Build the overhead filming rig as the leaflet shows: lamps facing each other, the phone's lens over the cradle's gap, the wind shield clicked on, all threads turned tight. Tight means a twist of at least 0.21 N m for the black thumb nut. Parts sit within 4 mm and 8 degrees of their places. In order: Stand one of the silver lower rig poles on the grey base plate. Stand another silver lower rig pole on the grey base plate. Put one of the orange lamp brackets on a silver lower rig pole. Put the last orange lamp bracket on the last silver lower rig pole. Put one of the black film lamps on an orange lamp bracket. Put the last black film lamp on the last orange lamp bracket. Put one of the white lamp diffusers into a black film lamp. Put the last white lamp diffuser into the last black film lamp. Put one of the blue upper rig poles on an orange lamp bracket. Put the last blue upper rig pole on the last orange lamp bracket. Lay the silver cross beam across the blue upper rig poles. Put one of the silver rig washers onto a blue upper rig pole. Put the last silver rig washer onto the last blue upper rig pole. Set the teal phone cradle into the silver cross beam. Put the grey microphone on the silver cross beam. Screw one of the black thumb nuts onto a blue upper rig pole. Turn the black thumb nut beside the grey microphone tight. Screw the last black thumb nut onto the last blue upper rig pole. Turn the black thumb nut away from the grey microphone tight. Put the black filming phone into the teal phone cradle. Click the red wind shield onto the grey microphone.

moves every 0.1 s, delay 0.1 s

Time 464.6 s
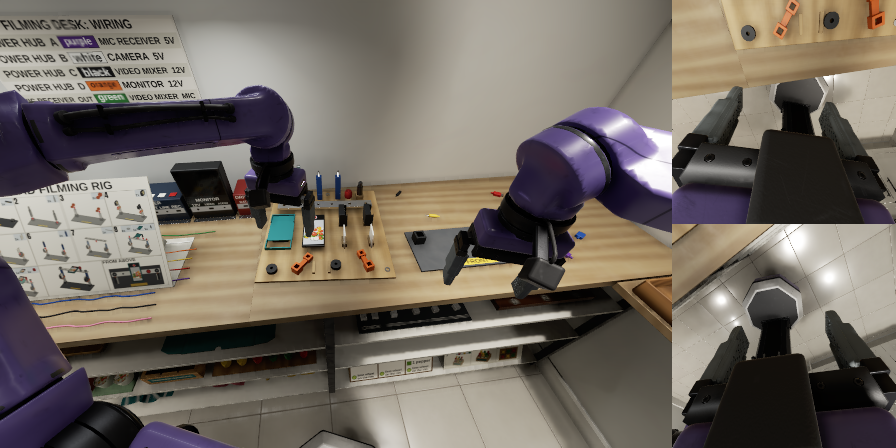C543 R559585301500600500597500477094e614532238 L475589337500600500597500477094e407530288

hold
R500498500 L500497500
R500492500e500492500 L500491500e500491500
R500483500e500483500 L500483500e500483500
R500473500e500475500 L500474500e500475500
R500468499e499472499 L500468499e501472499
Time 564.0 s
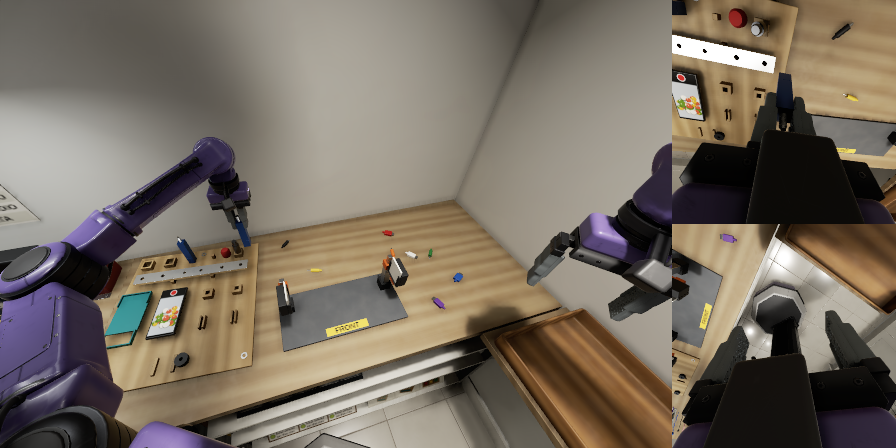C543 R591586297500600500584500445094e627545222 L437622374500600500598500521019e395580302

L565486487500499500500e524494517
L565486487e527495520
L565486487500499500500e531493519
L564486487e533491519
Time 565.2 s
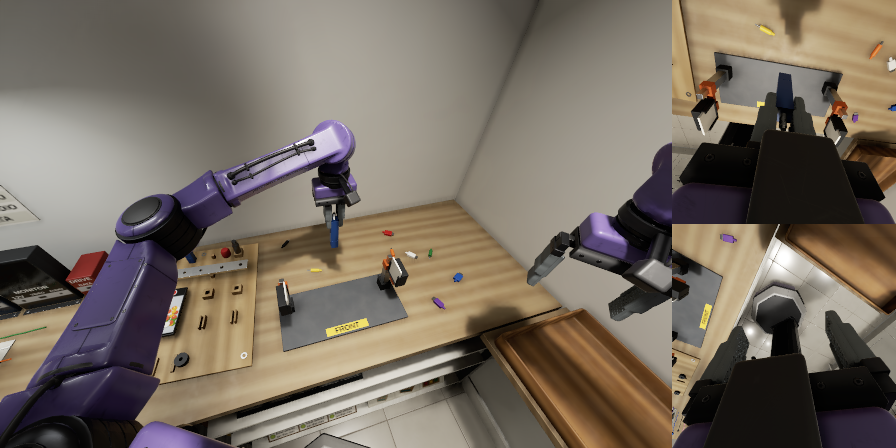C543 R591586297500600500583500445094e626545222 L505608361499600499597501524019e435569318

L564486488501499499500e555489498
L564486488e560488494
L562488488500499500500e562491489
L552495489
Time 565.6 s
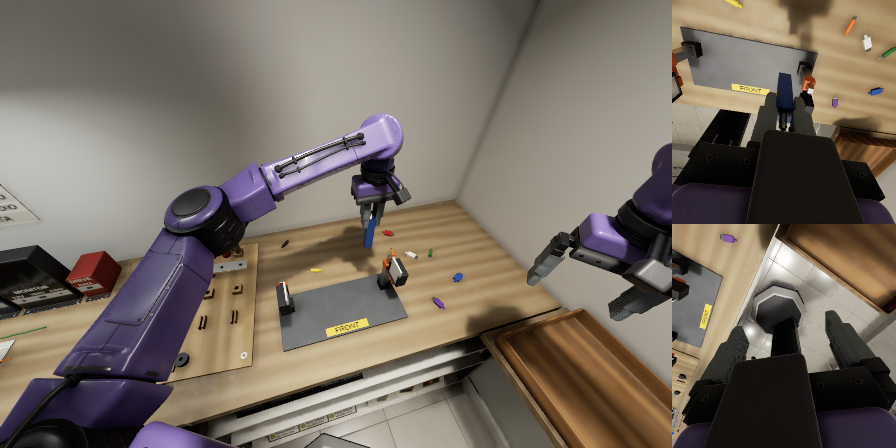C543 R591586297500600500583500445094e626545222 L527604357500600499597500525019e456565316

L539505491
L522517496501500499500
L509524499
L501520501
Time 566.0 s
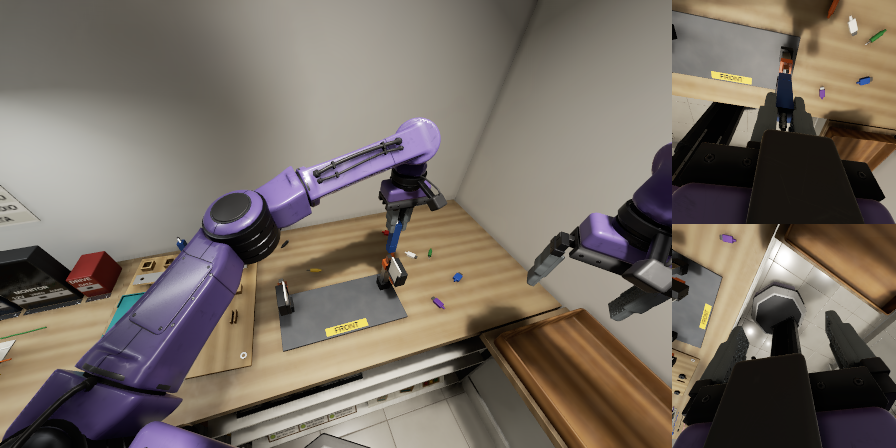C543 R591586297500600500584500445094e626545222 L538608354500600500597500526019e465566314

hold
L499502500
hold
hold
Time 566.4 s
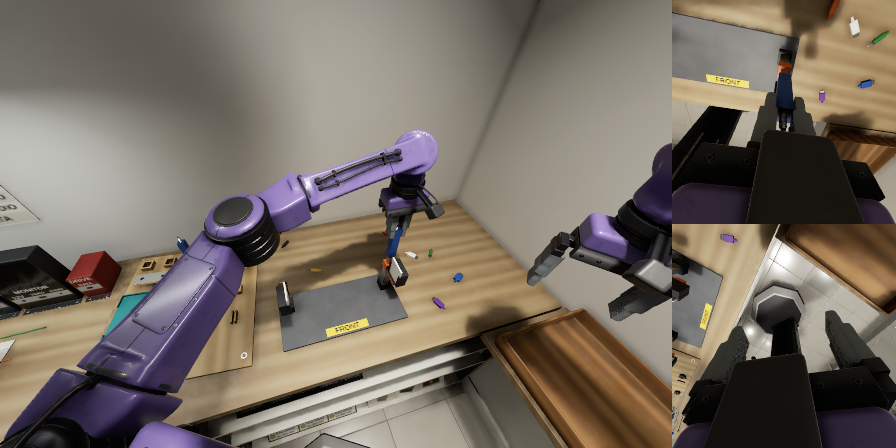C543 R591586297500600500584500445094e626545222 L538611354500600500597500526019e465568314

L500501499
L500503500
L500505500
L500504500e501507501
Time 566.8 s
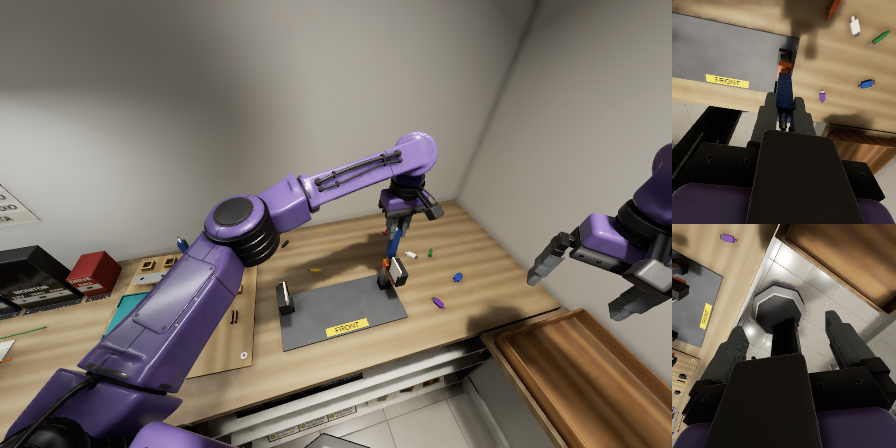C543 R591586297500600500583500445094e627545222 L538612354500600500597500526019e465568314

L500504499e500506501
L500504499
L499506500500501500500
L499509500500502500500
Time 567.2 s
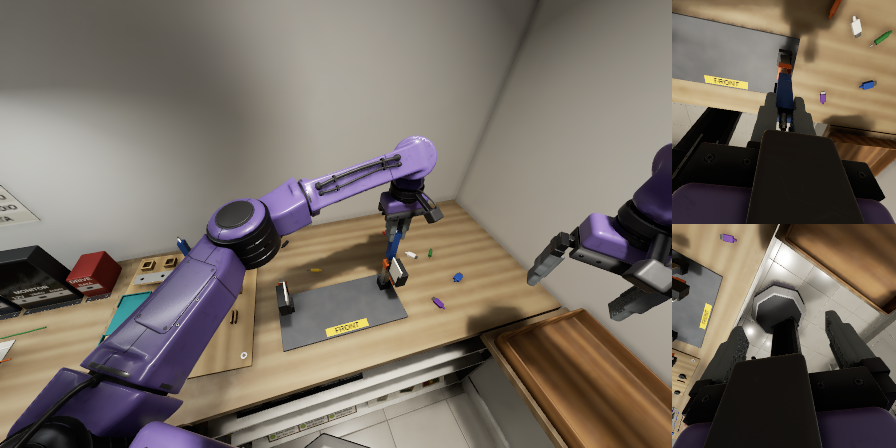C543 R591586297500600500584500445094e626545222 L538614354500600500597500525019e465570315

L499510500500504500500
L500511499500504500500
L500509500
L500507499
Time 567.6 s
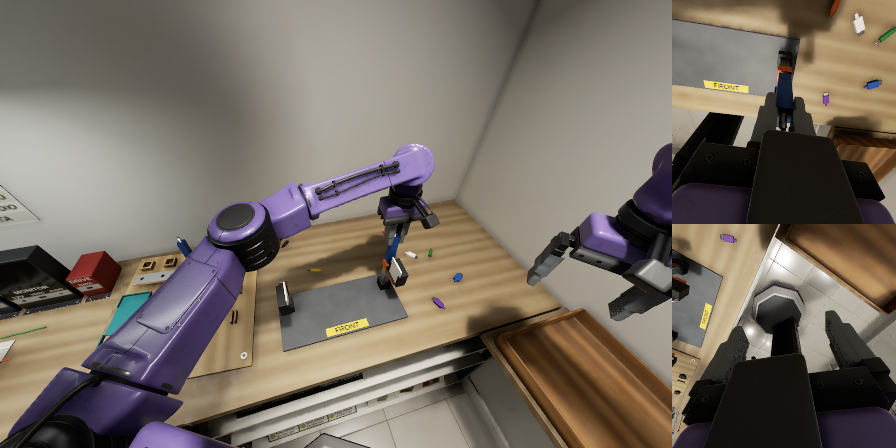C543 R591586297500600500583500445094e626545222 L538618354500600500598500521019e464572315

hold
hold
L500501500
hold
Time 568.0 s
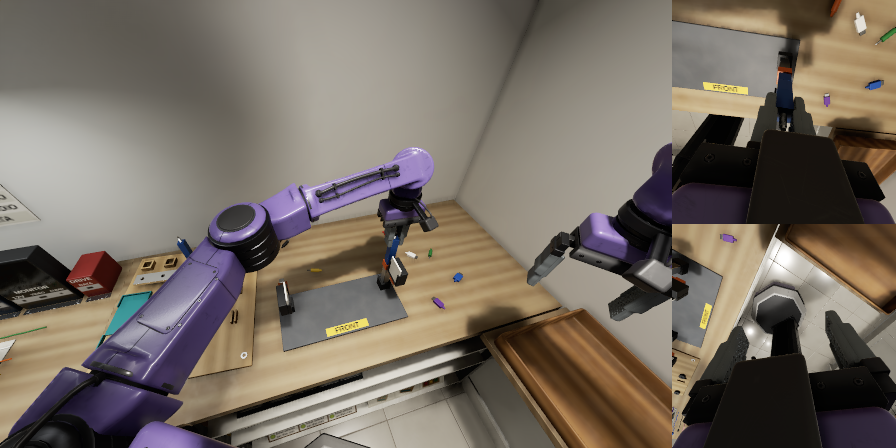C543 R591586297500600500584500445094e626545222 L538619354500600500598500521019e464572315

hold
L500502500500500500515
hold
hold
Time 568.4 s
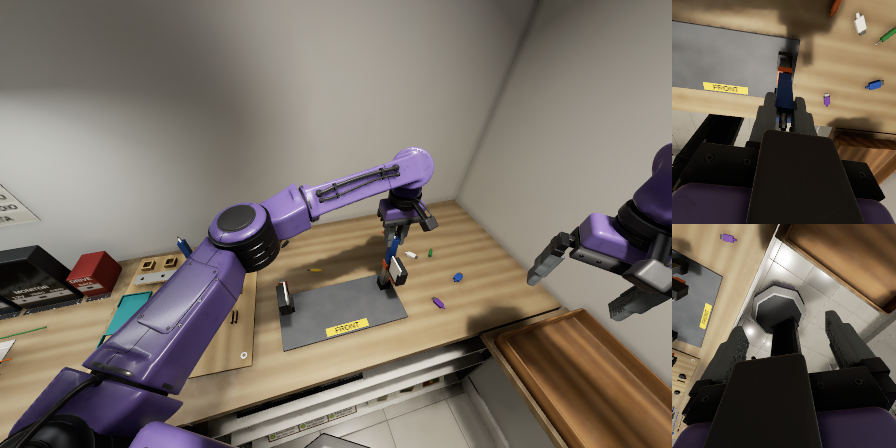C543 R591586297500600500584500445094e626545222 L538619355500600500598500521034e464572315

hold
L500496500
L500477499
L497458500e502481497
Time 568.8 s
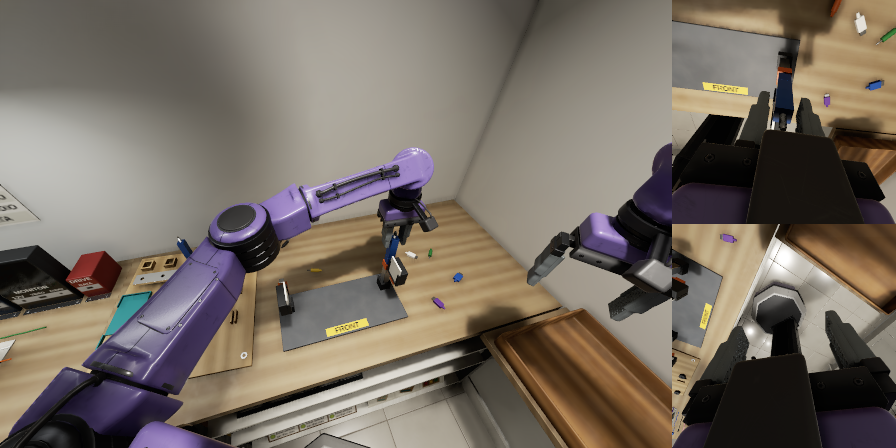C543 R591586297500600500583500445094e626545222 L538617354500600500598500521034e465571315

L486454502e491480500
L471464504e476485505
L455484507e458494510
L444499509e445502510
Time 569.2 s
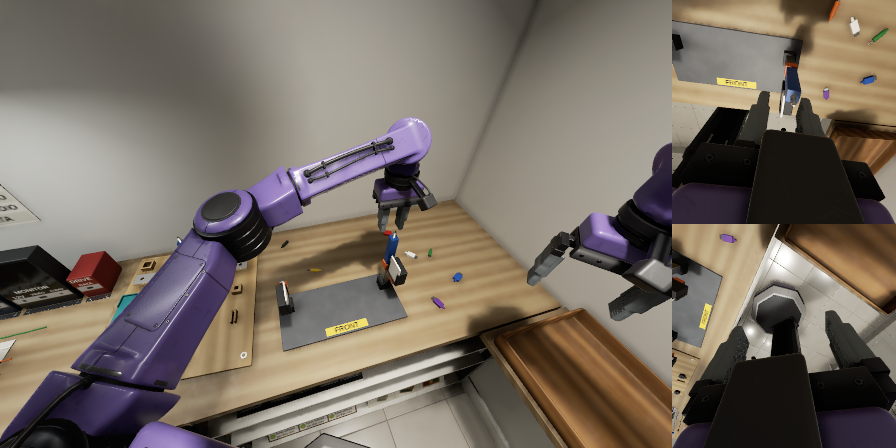C543 R591586297500600500584500445094e626545222 L530604356500600501598500521034e457565316

L437510510499501500500e439509508
L436513510499501500510e440511504
L436514509e443511500
L437514508e446511496
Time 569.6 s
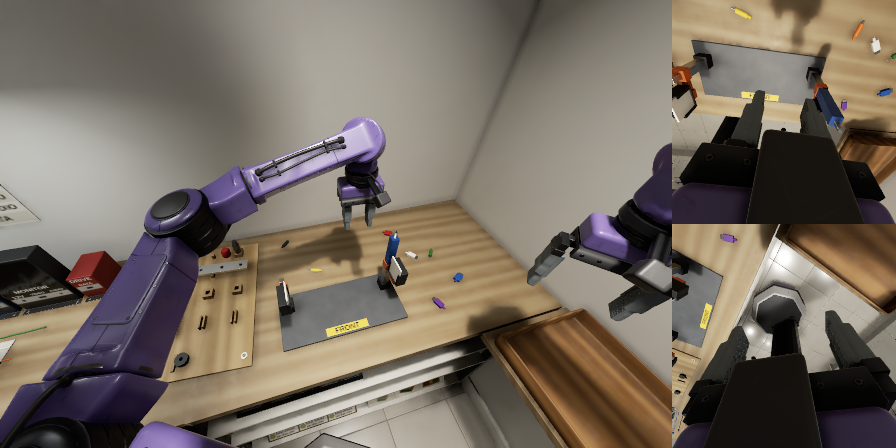C543 R591586297500600500584500445094e627545222 L509608359501600501598499520044e437569318

L436513508e448513493
L436514509e451512490
L436514510e452512486
L436515509e455511484
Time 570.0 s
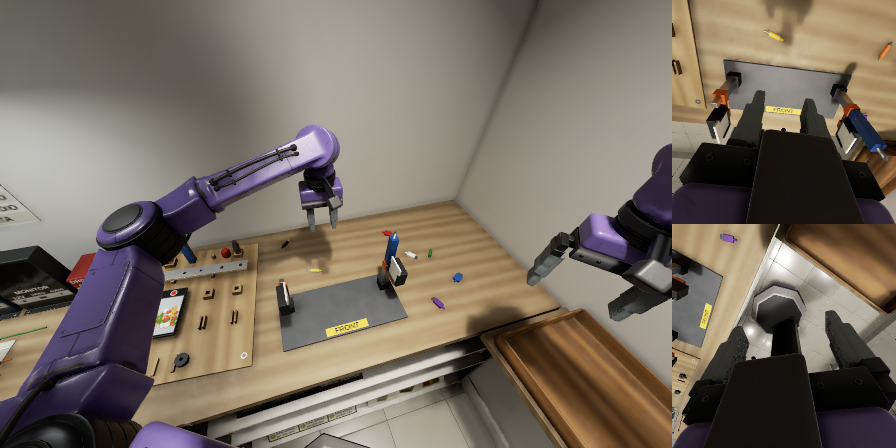C543 R591586297500600500584500445094e627545222 L486612362501600500598499520044e418573315

L437513509e459511483
L437513509500501501500e462510482
L437513509e464510481
L437513509e467508479
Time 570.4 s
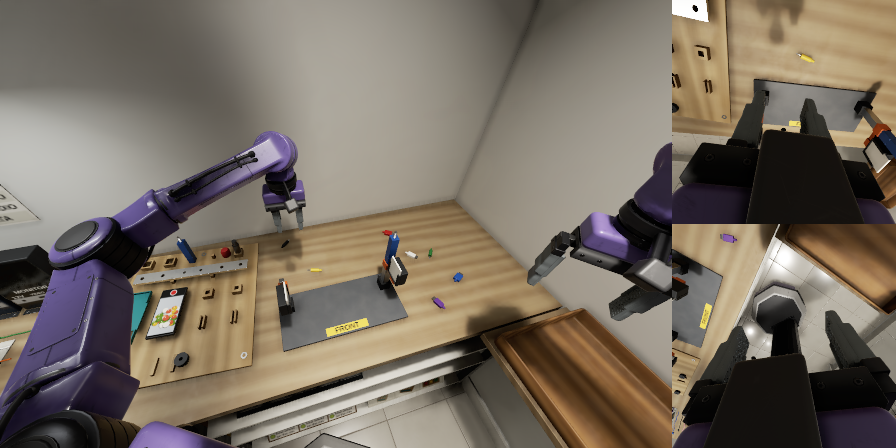C543 R591585297500600500584500445094e626545222 L464617366501600500598499520044e404577308

L437513509e470509478
L437513509
L437513509
L437513509
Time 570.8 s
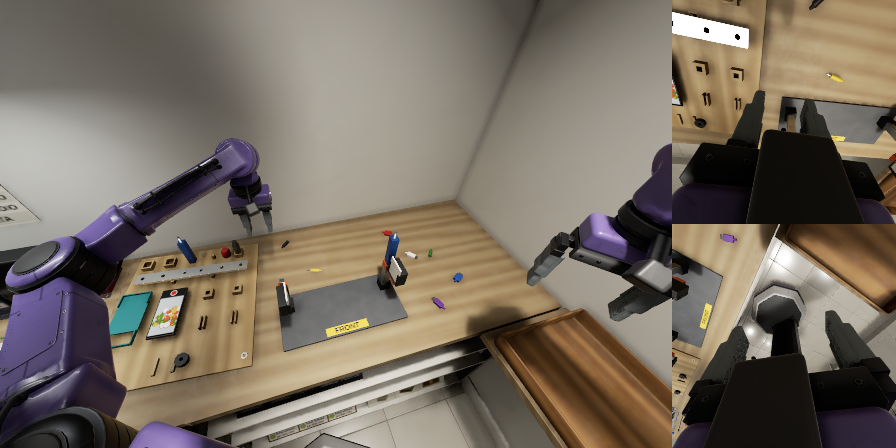C543 R591586297500600500584500445094e627545222 L442622369500600500598499519044e394580301

L437513509e482505483
L437512510e485507484
L437512510
L437512510
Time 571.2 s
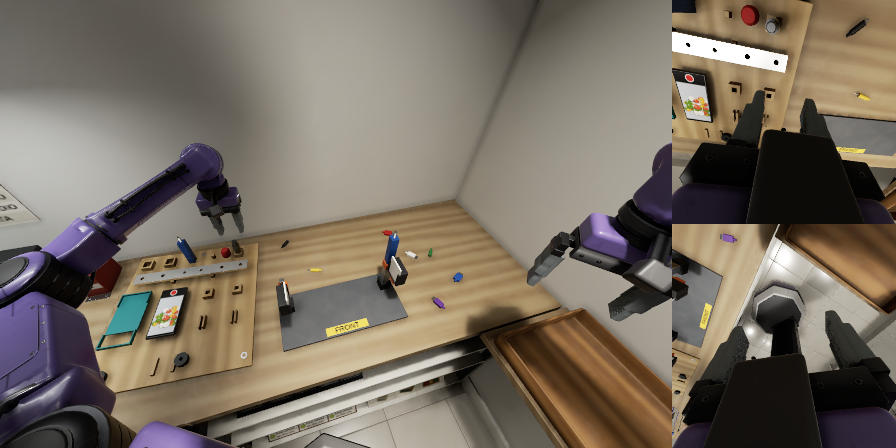C543 R591586297500600500584500445094e627545222 L420626373500600500598500519044e388581295

L437513509500501501500
L438513509
L438513509
L438513509e501505500
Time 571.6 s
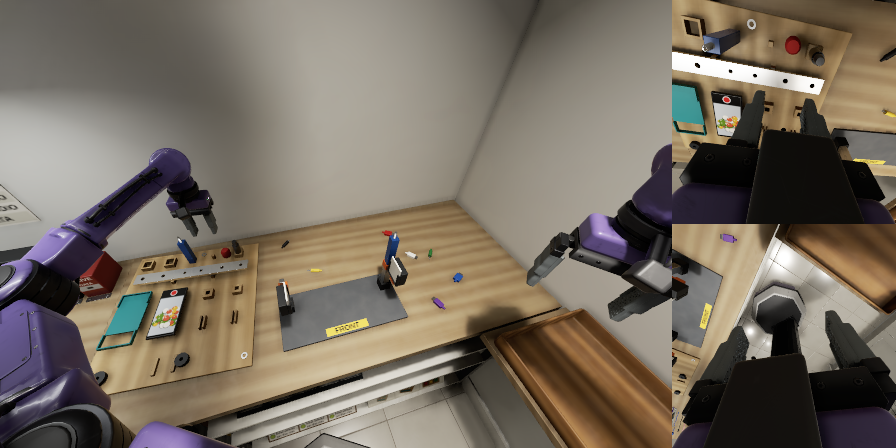C543 R591586297500600500584500445094e627545222 L398631376500600500598500518044e386582293

L437513509e505505506
L441512509e509504510
L459508506e508503508
L480504503
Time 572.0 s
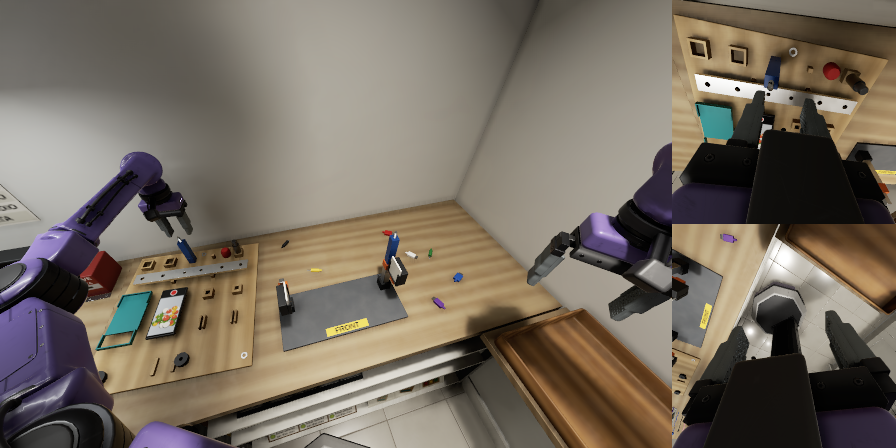C543 R591585297500600500584500445094e627545222 L378635379500600500598500519044e389583296

hold
hold
hold
L500499501500500500500
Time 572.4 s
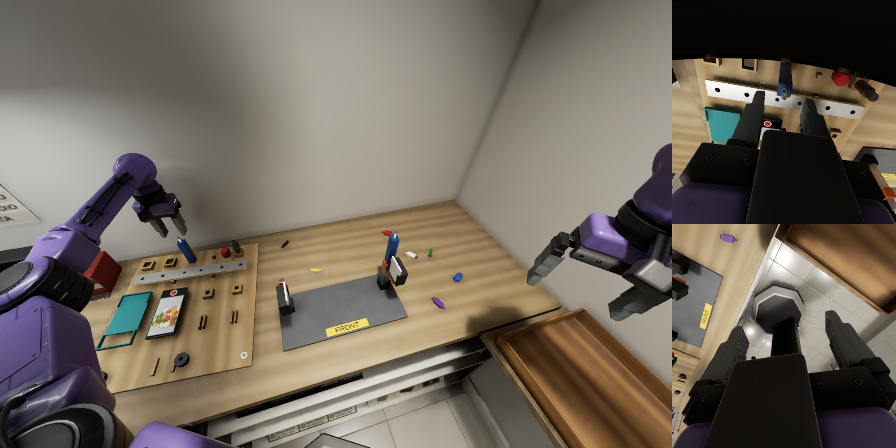C543 R591586297500600500584500445094e626545222 L376635379500600500598500518044e389583296

hold
L500507500
L501521500
L501533499
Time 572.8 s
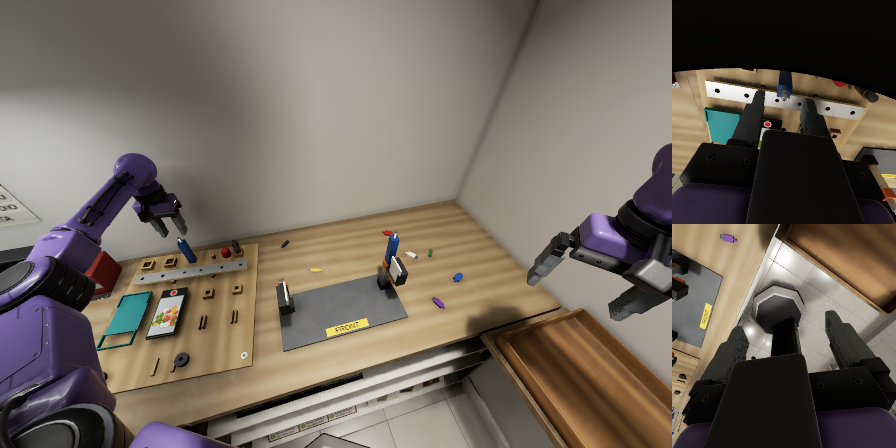C543 R591586297500600500584500445094e627545222 L376638379500600500598500518044e389584296

L501539500
L500532500
L500519500
hold
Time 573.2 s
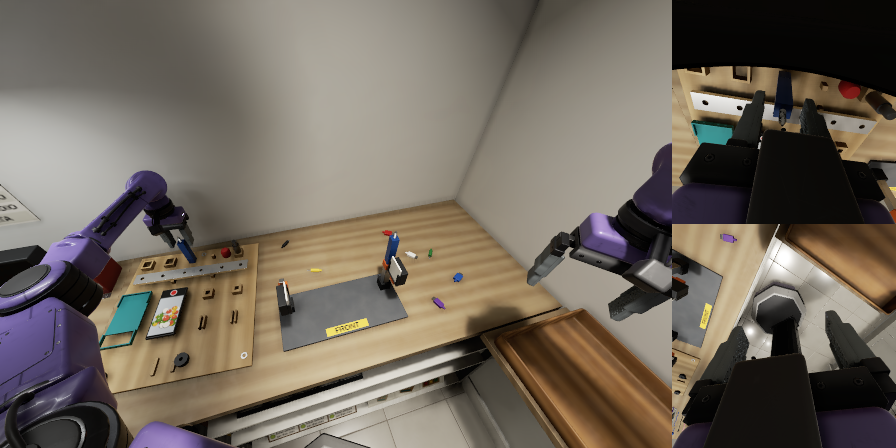C543 R591586297500600500584500445094e627545222 L376649379500600500598500518044e390587296

L500501499
hold
hold
L500500500500500500460
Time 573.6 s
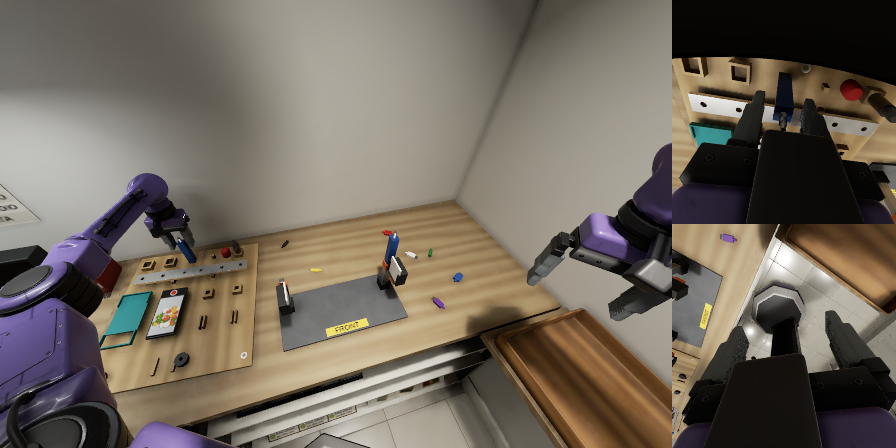C543 R591586297500600500584500445094e626545222 L376649379500600500598500518044e390587296

L500500500500500500460
L500500500500500500467
hold
hold
hold
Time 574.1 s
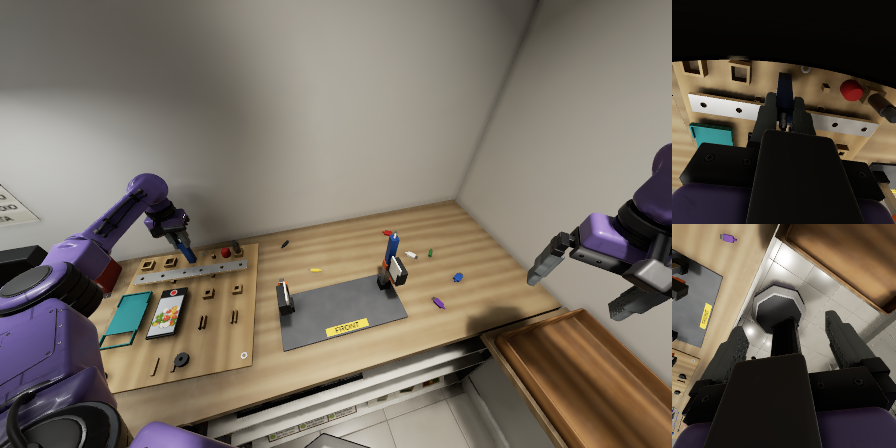C543 R591586297500600500584500445094e626545222 L376649379500600500598500518019e390587296

L500486500
L502473499
L509464496
L520464490
L534469483500499500500e483492480
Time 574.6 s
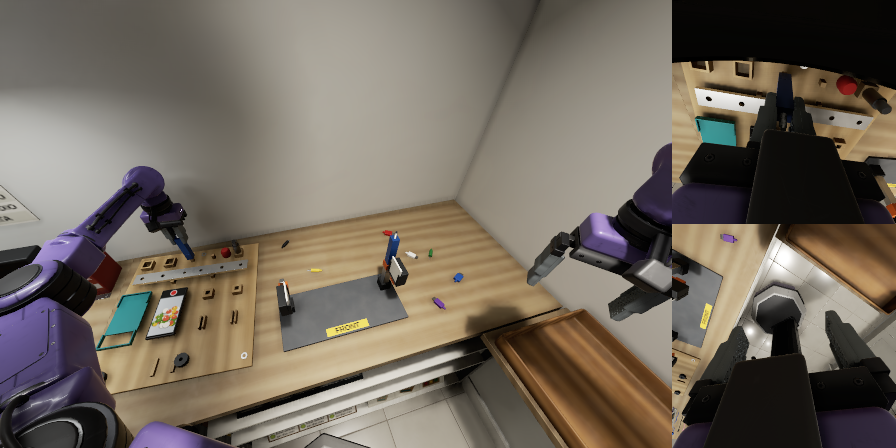C543 R591586297500600500584500445094e627545222 L378641378500600500598500518019e388583294

L545474477e482494477
L552477474e485495481
L554478473499499499500e488494483
L555479473499498499500e492494489
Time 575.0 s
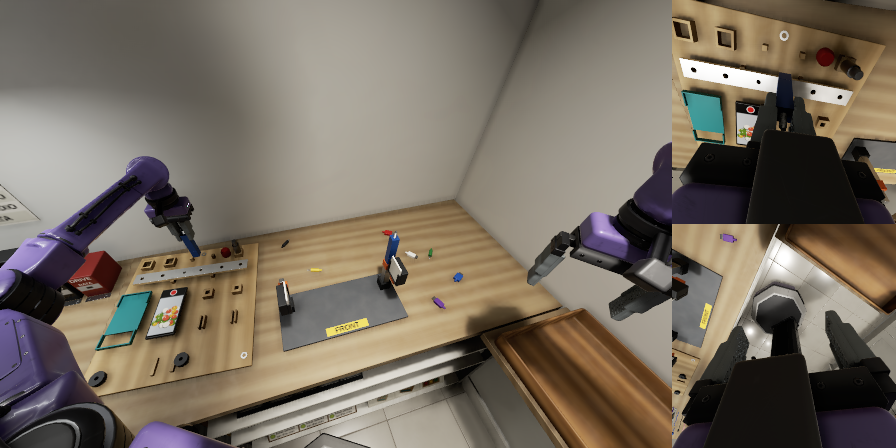C543 R591585297500600500584500445094e627545222 L393632371499600501598501519019e382581287

L555479473e494495491
L556479473
L555479473500499499500
L555479473
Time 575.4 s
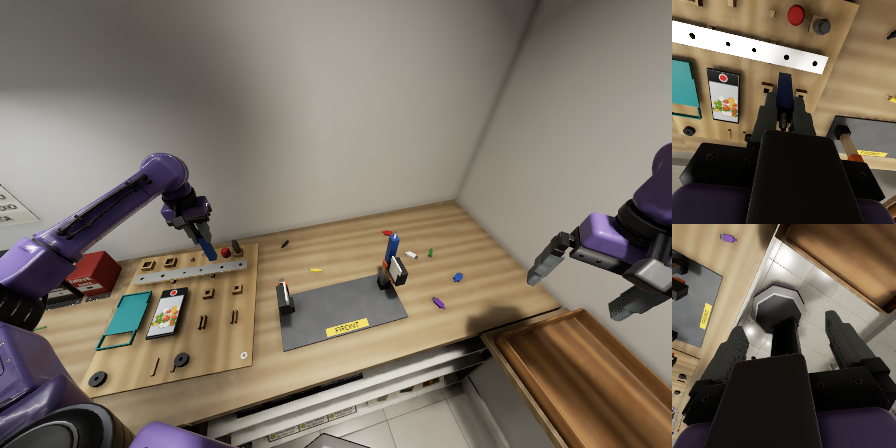C543 R591585297500600500583500445094e627545222 L412625361499600500598500521019e380579284

L555479473500498500500
L555479473
L556479473e508496513
L555479473499499499500e511497516
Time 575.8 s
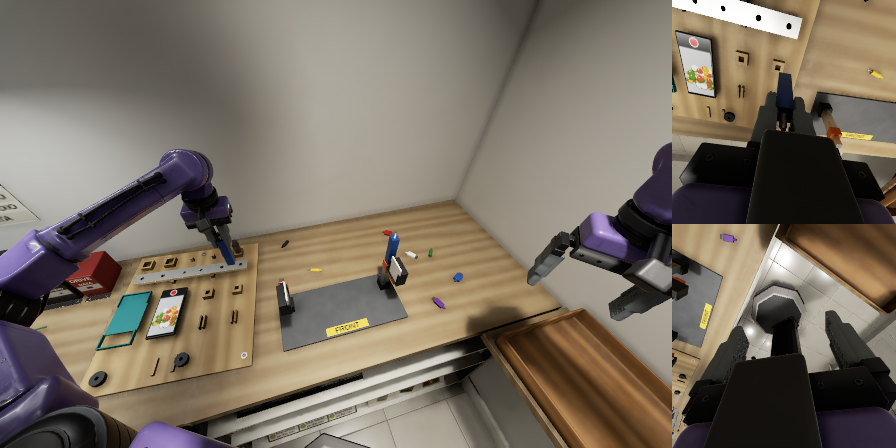C543 R591585297500600500583500445094e627545222 L431618352499600501597501523019e381577287

L555479473e513497518
L555479473499498499500
L555479473
L552482475500498500500
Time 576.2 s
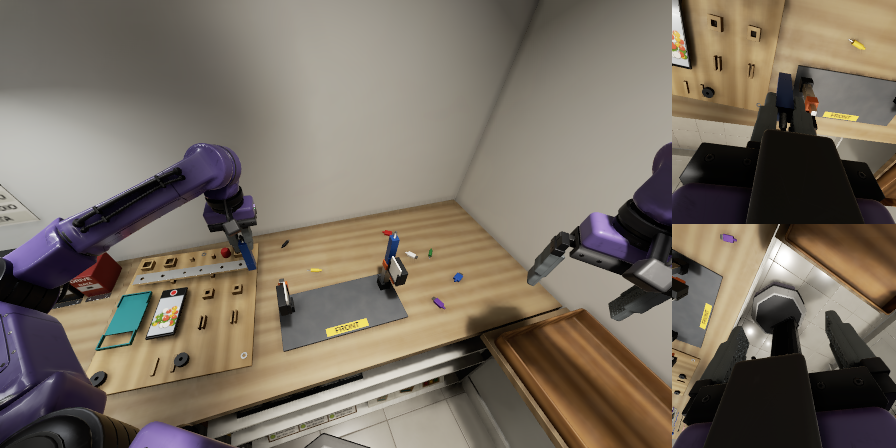C543 R591586297500600500583500445094e627545222 L450611343500600500597500525019e387575293

L545487477
L533500483
L519511490e508505508
L508513496e502509503
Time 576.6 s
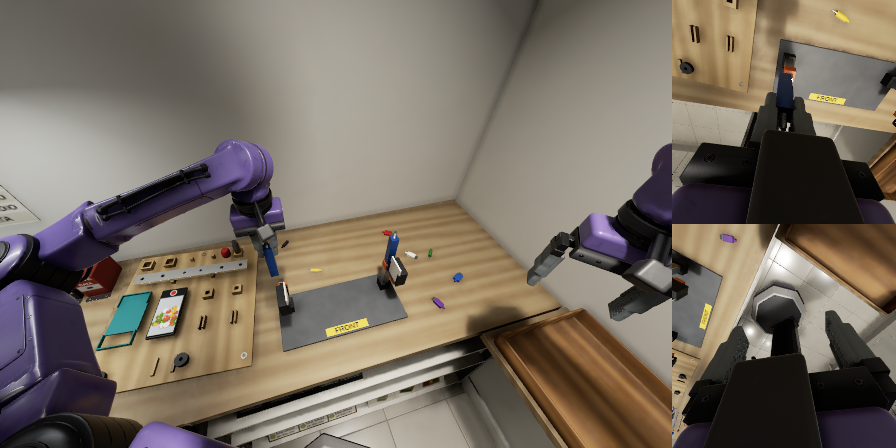C543 R591586297500600500584500445094e626545222 L464608336499600500597501526019e392573299

L502507499
hold
hold
L501499499
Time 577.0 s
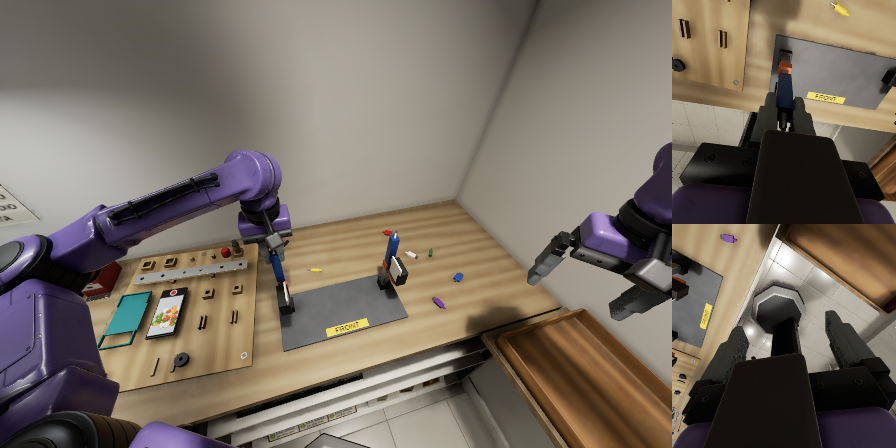C543 R591585297500600500584500445094e627545222 L466611335500600500597500526019e392575299

hold
hold
L499501500
L500503500
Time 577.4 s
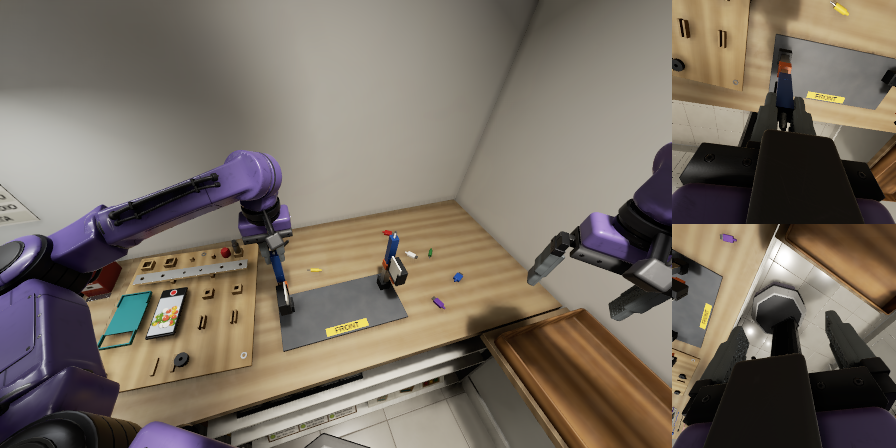C543 R591585297500600500584500445094e626545222 L466611335500600500597500526019e392575299

L500504500
L500504499
L500504499
L500505499
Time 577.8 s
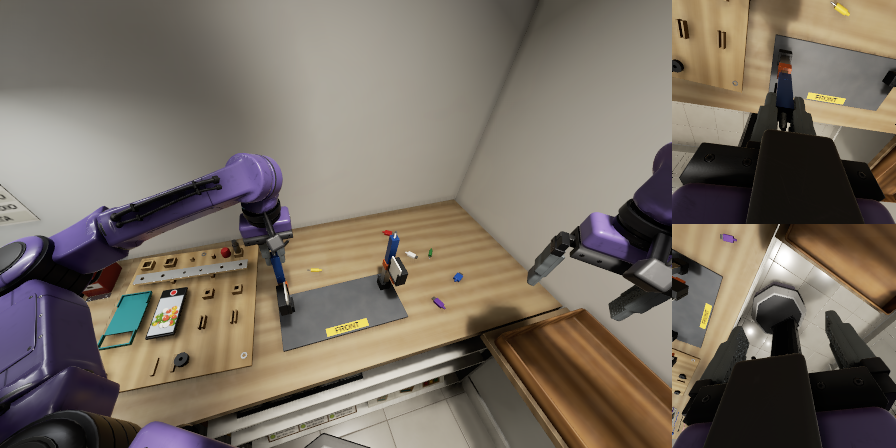C543 R591585297500600500584500445094e626545222 L466613335500600500597500526019e392575299

L500507500500501500500
L500509500500503500500
L500510500500504500500
L500510500500504500500
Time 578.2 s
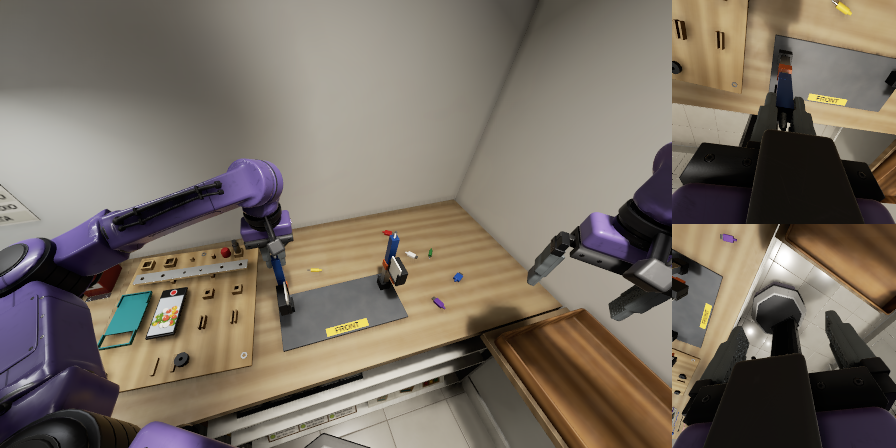C543 R591585297500600500584500445094e626545222 L466616335500600500597500524019e392577299

L500509500
L500507500
L500504500
hold
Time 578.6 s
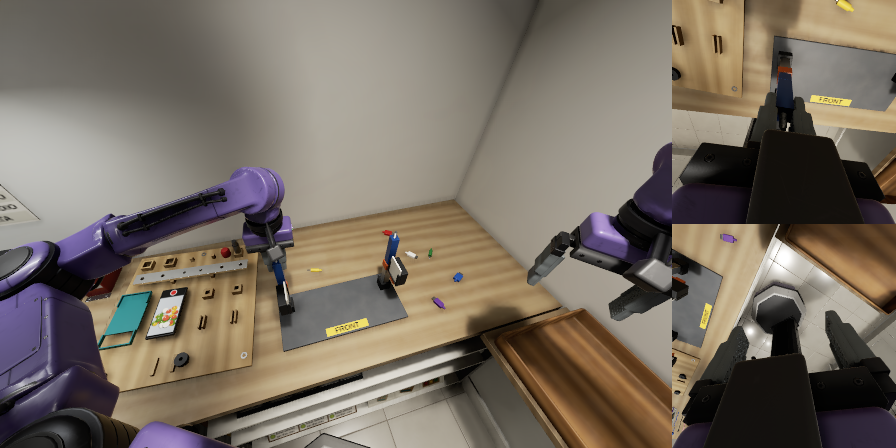C543 R591585297500600500584500445094e626545222 L466619335500600500598500521019e392578299

hold
hold
L500502500500500500515
hold
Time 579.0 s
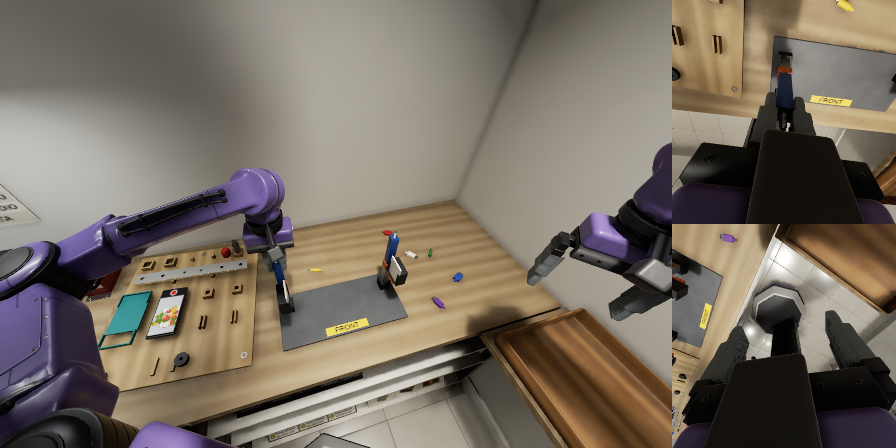C543 R591585297500600500584500445094e626545222 L466619335500600500598500521019e391578299

hold
hold
L500496500
L500477500e501493501
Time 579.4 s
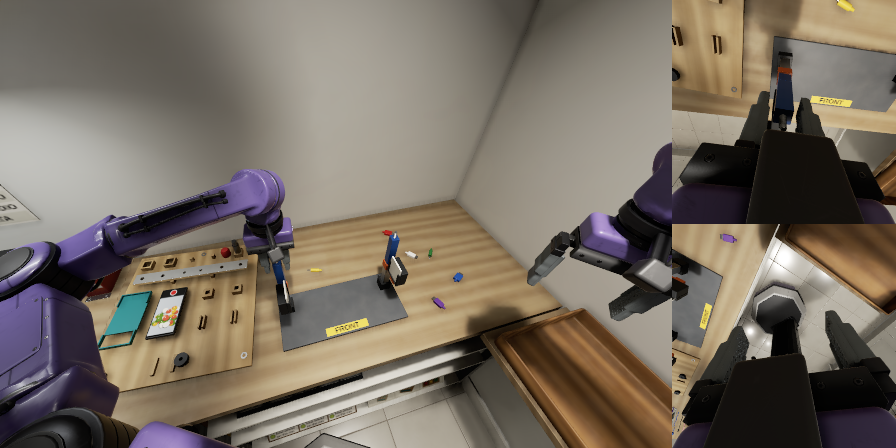C543 R591585297500600500584500445094e626545222 L466619335500600500598500521034e391578299

L498458500500501500500e504485503
L492453503500505500500
L484462506500510500500
L472481510500515500500
